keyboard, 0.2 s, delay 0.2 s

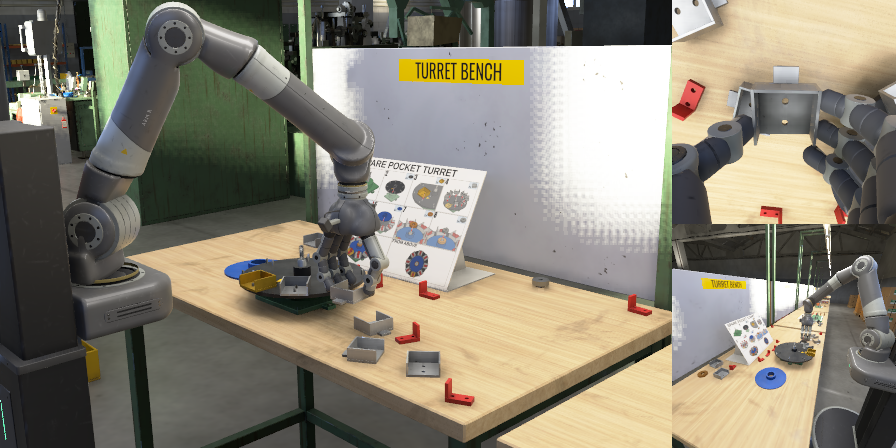R 23 491 1559, -1 100 0, -76 0 66, 55, tips 0 -39 176, 30 39 178, 0 39 178, -30 31 177. Base. Camera 1450, -1 23 97, 100 3 0

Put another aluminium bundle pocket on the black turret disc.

> d10 r8 w24 e8 x15
